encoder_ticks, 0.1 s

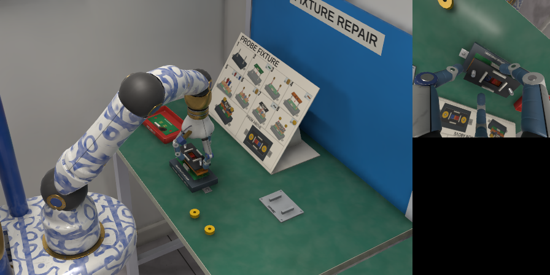R joints 32 34 66 109 -35 60 -50, 458 133 93, -1 1 -100, -15 99 1, 76, tips 0 -46 146, 40 23 147, -40 23 147. Torso joints 499. Base. Camera -8 -1093 1131, 30 75 -60, 93 -37 0
2411,2440,2793,3291,1645,2734,1481,76,0,-46,146,40,23,147,-40,23,147,499,0,0,2048

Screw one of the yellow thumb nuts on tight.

2423,2424,2811,3273,1667,2761,1464,76,0,-45,146,40,23,146,-41,23,147,499,0,0,2048
